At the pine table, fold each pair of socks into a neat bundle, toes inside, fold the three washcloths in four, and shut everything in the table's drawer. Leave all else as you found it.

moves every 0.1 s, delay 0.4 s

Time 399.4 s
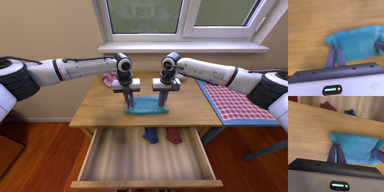C545 R524614345497600500400497495006e584544297 L479614344503600500600497505010e417536299 E500545

hold
hold
hold
R500504500 L501505499
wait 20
R500505500
hold
R500504500
hold
hold
hold
hold
hold
hold
hold
hold
hold
L501504499
R499500499499500502500 L501500499499500498500
R498496499499500504500 L501496499499501496500
R497491498500500505500 L502491498500501495500
R497486498500501505500 L502487498500501495500
R497484498500501505500 L501486499500501495500
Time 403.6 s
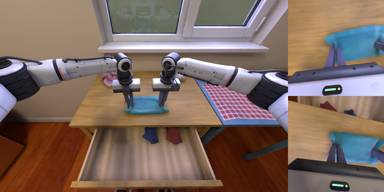C545 R524614345496600500400496495006e584544297 L479614343503600500600497505010e417536299 E500545

R497486498500501506500 L502486499500501494500
R497488499500500505500 L502487499500501494500
R498490499500500504500 L501490500499501496500
R499494499 L501495500
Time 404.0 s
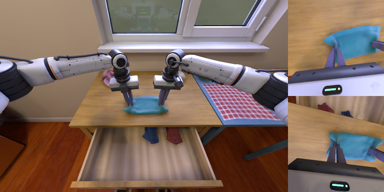C545 R523609344489599500401489496006e587543296 L480609343510599500599490504009e414535298 E500545

L501498500500500499500
L500500500
hold
hold
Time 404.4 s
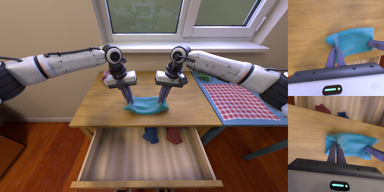C545 R522604343482598500402482496006e591542295 L480604342517599499598483503009e410535297 E500545

hold
hold
L501501499
hold
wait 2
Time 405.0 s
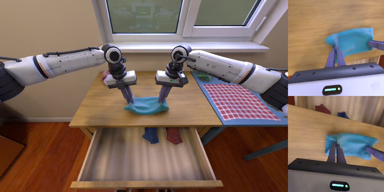C545 R522604343482598500402482496006e591542295 L480604342518598499598482503009e410535296 E500545

R500507501500500498500 L499506501500500502500
R501514503500500496500 L498512502500499504500
R502517503500500495500 L498516502500499505500
R503515503500499495503 L498515503501499506500
R505510502500499494500 L498511502501499506500
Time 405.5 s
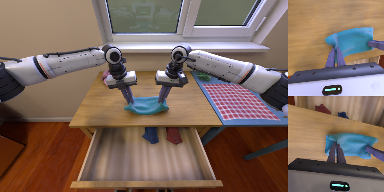C545 R522604343482598500402482496006e591542294 L480604342518598499598482503009e410535296 E500545

R506504501500500494531e494499502 L498508501501499505500e509497503
R507499501500500495500e496495502 L498505500500500503500
R508496500500500496540e499494501
R506492500500500498525
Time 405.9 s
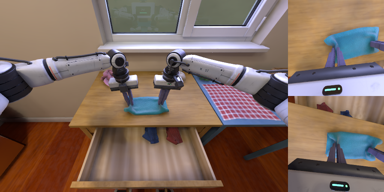C545 R523611344489599499401489496006e588543296 L480610343510599500599490504009e414536298 E500545

R505490500500500499500
hold
R500498500
R500500500
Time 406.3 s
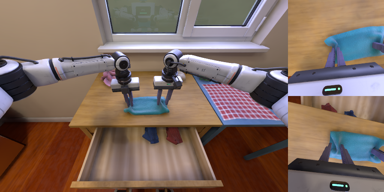C545 R526611345497600499400497496046e586542297 L479612343506600500600494504009e416536299 E500545

hold
R500501500
R499503500 L500501500500499498500
R497506500500499501500 L501500500500499495500
R496509500501499501500 L501500499499500493500
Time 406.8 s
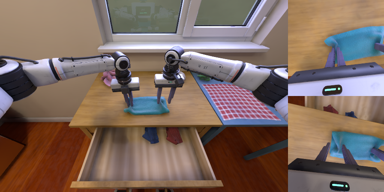C545 R527608345498600499400498496052e586540297 L479612343506600500600494504009e416536299 E500545

R496509499501500501500 L500500499499500492500
R497508499500500501500 L500499499500500493500
R497507500500500502500 L500499500500500494500
R498505500
